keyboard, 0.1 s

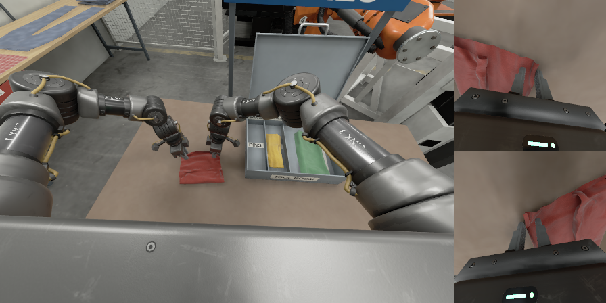R -62 652 400, -17 99 1, -7 0 -100, 22. L -203 653 389, 14 99 2, -18 0 98, 21. Base. Head 2 58. Camera 1491, 0 85 53, 100 0 0

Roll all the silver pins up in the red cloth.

R> f1 L> f1
